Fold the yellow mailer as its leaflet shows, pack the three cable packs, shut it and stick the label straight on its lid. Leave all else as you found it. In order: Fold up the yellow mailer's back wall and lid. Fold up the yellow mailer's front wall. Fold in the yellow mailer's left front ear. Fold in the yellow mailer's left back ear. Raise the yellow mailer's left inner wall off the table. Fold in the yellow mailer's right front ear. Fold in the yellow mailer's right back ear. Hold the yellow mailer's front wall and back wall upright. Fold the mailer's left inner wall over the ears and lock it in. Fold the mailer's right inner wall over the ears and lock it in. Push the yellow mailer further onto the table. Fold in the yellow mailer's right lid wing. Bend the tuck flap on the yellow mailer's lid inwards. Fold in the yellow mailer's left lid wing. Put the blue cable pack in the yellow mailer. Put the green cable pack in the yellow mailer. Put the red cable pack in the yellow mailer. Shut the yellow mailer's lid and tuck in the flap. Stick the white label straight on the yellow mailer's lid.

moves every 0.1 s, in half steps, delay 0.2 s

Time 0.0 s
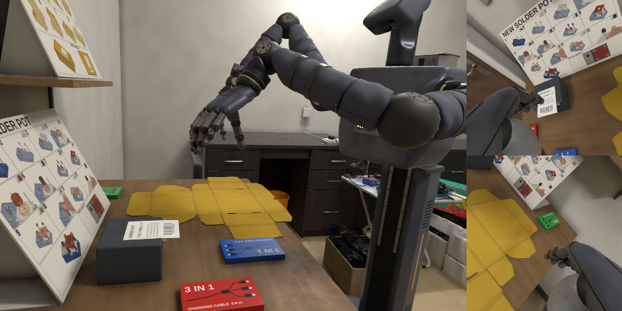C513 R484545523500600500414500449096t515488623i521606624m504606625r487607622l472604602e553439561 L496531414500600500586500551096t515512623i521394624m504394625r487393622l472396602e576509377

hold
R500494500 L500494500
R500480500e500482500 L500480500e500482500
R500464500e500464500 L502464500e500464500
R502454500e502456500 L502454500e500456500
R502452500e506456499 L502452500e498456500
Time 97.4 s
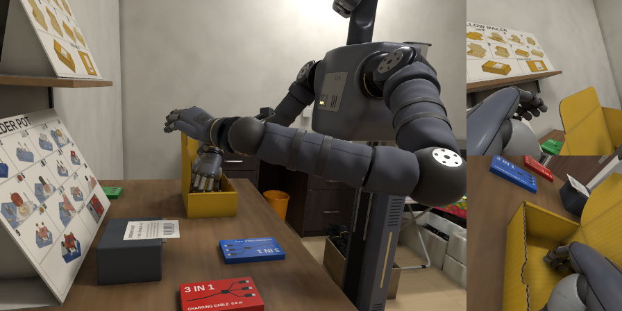C513 R489583470499600499471498404089t515494625i521599625m504598625r488599621l473596606e534555560 L477530431465559572567570475068t515494625i521412625m504411625r487411621l473411609e583530365

Rm499507501 L485518542496506509500t500498500m500505500r500505500l499497498
Rm499507501 L491512531497506515500t500496500i500503500m500501500l499500498
Rt500502501m499508501 L496506519497510521500t501485498i500509499m500503499
L500504508496512526500t500497500i500502500m500502500l499500498e497536531
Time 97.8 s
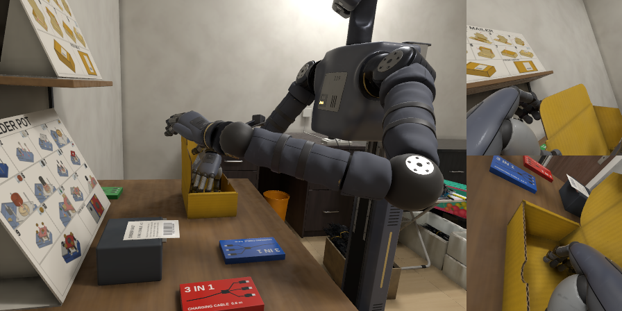C513 R489583471498600498471498404090t515494624i521599625m504598625r488599621l473596606e535555560 L474534444464560572562573471053t515487625i521420626m504419625r488419621l474418611e577534369

Rt500502501 L502502501497514530500t500502500i500498500m500502500l499500499e499534533
L504500499497514531500t499507500
Rm499509500 L506502501499514531500t498506500i500496500
L508506500499516529500t497505500
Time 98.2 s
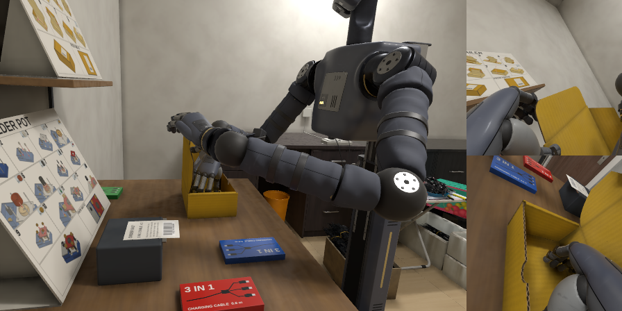C513 R489583471498600498471498404089t515494624i521599625m504598626r488599621l473597606e535555560 L475534446459554574542583463046t517483624i521422625m504421625r488420621l473418609e576542376

L508506500497518530500
L508506500495518530500t496503500i501500500
L508508500492516528500t494503500i501501500
Rm500504500 L506508501490516527500i502502500
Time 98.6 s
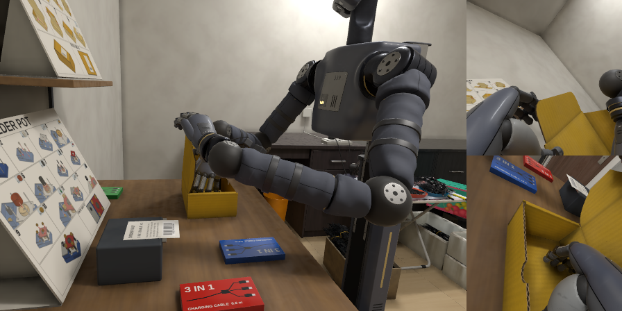C513 R489583471499600498471498404091t515494624i521599625m504602626r488599621l473597606e535555560 L478534447457546578517589458052t519486624i520418625m504421625r488420621l472418609e575548384

Rm500502500 L502510501486518528500t491503500i502503500
Rt500502501i500499500m500504500 L502512501482518527500
Rt500506501i500497500m501500500 L501512504479514525500t489503499i502504500e478484493
Rt500511502i500495501m501498501 L501514506477512524500t488504499i502505500
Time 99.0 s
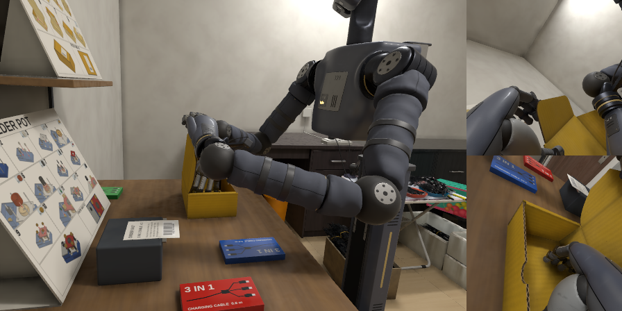C513 R489583470499600499471498404093t515494624i521599625m503605625r488599621l473597606e534555560 L480534447458543580497587451051t520485624i520418625m504421625r488420621l472418609e572549387

Rt500515502i500493502m501496501 L501514506472510523500t488504499
Rt500514502i500496501 L499516506470508521500t488505499i502504500
Rt500512502 L498514509470504519500
Rt500514502i500496501 L500514508467500518500t490506499
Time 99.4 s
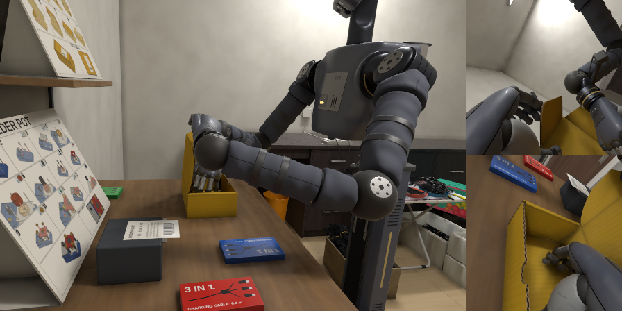C513 R489583470499600499471499404089t515496625i521595626m504605625r488599621l473597606e534555560 L482536448456550575475574437048t516484624i521422625m504421625r488420621l472418609e569546385

L498514509467496518500t492506500
L498514509467494516500i502501501
Rt500515501i500495500m500495500 L498516509467492516500t496505500
Rt501518501i500493501m500495501 L497516507470492513500t498504500i501500500
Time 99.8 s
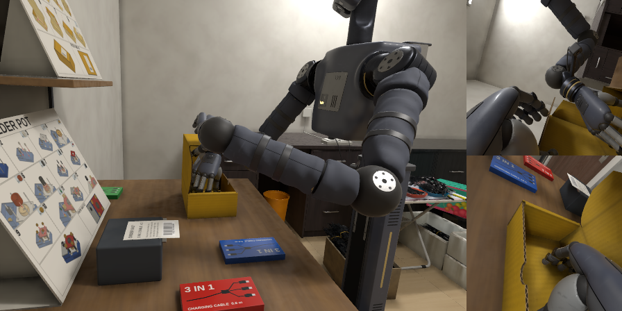C513 R489583470499600500471499404085t515499626i521595627m504604625r488599621l473597606e534555560 L482539450448559562468554422050t510486624i521422625m504421625r488420621l472418609e568543382

L497510503481494508500t500504500
Rt500513501i500496501 Lt502504501
Rt500507500i500499500m500499500 L494506499t503503500
Rt500504500 Lt503502500i499500500
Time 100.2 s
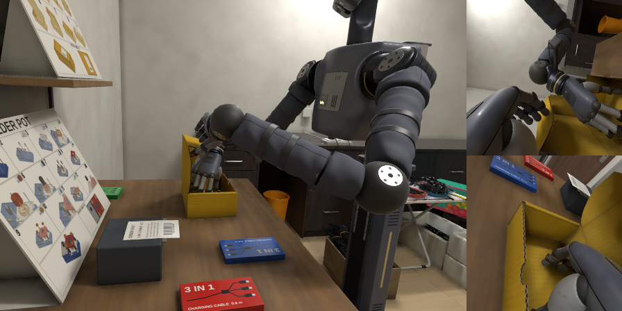C513 R489583470499600500471500404079t515503626i521592627m504601626r488599621l473597606e534555559 L482540451441564549467537413051t509487624i522421625m504421625r488420621l472418609e569540378

Rt500502500i500501499 L495504497500500498500t503503500i499498500m500497500r500498500l500497500
Rt499500500i500503499 L501496479510502491500t503500500i499498500
Rt500498500i500504499m500501500 L507488459521502485500t503499500i500498500e515496486
Rt500496500i500504500 L511484442525502482500t502498500
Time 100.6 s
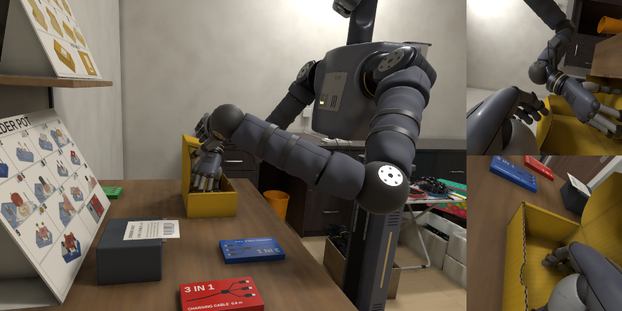C513 R489583470500600500471500404077t515504626i521592627m504601626r488599621l473598606e534555559 L483540450442564550467538414057t513491624i521419625m504420625r488419621l472417609e569540378

Rt500495499i500503499 L511480432523500482500
Rt500494499i500502500 L511478424521498483500
Rm500503500 L509478424519498483500t500499500i500502500
Rt499494499i500502500 L505486452512498491500
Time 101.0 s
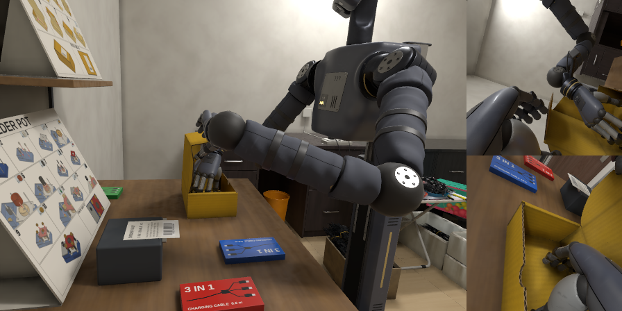C513 R489583470499600500471500404080t516503626i521596626m504600625r488599621l473598606e533555559 L486536439449561561471555421057t515489624i521417625m504418625r488418621l472416609e573539375

hold
Rt500494499
hold
hold
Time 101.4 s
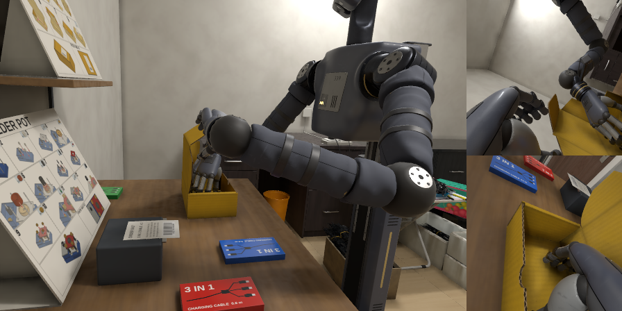C513 R489583470499600500471500404082t515502626i521598626m504600625r488599621l473598606e534555559 L488533428452558566477564427055t515488624i521418625m504418625r488418621l472416609e577538373

hold
R502522508t500493499 L495506487505496485500t500492500i500508500m500508500r500508500l500509500
L496512474508492472500t500488500i500512500m500512500r500512500l500513500
R502524508 L495516470509490469500t500489500i500511500m500511500r500511500l500511500
L495516470509488469500t500492499i500504500m500501500r500505500l500504500e513488487
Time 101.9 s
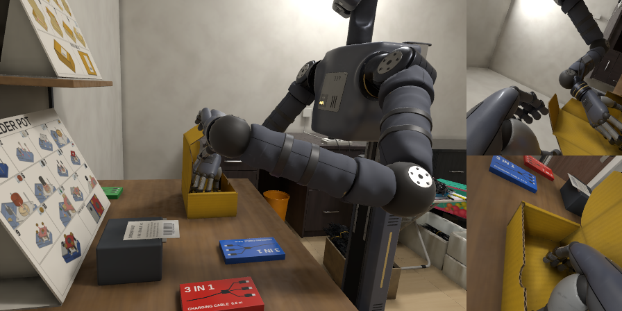C513 R489583470499600500471500404082t515502626i521598626m504601625r488599621l473598606e534555559 L487534428454560566481566427053t515487624i521420625m504419625r488419621l472417609e577538372

R501524506 L495516468509488469500t500499500i500502500m500502500r500502500l500501500
R501524506t500499500 L495518468509488469500t500495499i500504499m500502499
R501524506t500501500 L491522471507488470500t501484496i500510498m500507499
R501526506i500499500 L486528475504490472500t500496500i500502500m500501500
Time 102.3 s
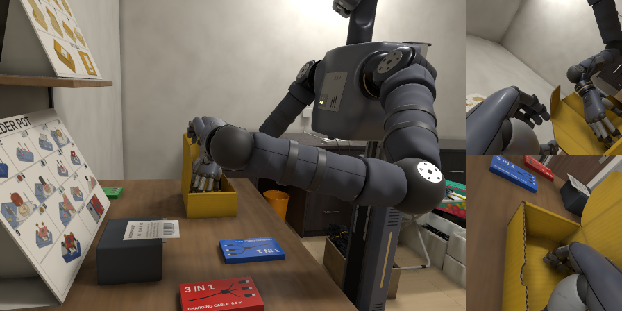C513 R489583470499600499471499404089t515496625i521599626m504602625r488599621l473598606e534555559 L487536422462564567500572431032t515476624i521430625m504428625r488429621l472428609e579536370

Rt500504501m500500501 L475540481497492478500t500504501i500497501
L465556490490492482500t499510502
Rt500503501 L455566500485492487500
Rm500501501 L451568511484494491500
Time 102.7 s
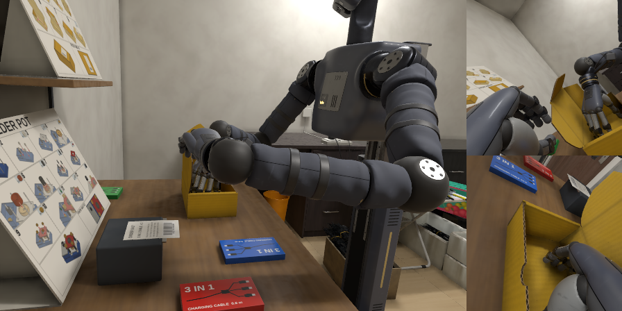C513 R489583470499600499471499404091t515494624i521598626m504602625r488599621l473598606e534555560 L486542416471568567522573435019t516467623i521435625m504432625r488430621l472428609e578535369

L461552538e468508522
Rt500505501i500499500m500500501 L479528558e484514518
L510512551e515514503
L538506532500496500500e546512487
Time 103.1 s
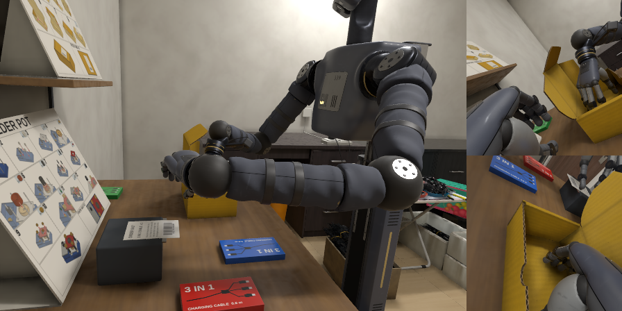C513 R489583470499600499471499404090t515494625i521598626m504601625r488599621l473598606e534555560 L477557418475577558531564429030t515476624i521431625m504431625r488430621l472428609e571536374

L549502524500488500500e566506476
L544500529498478499500i500499500
L532500532495472495500
Rt500504501 L524500533492470494500
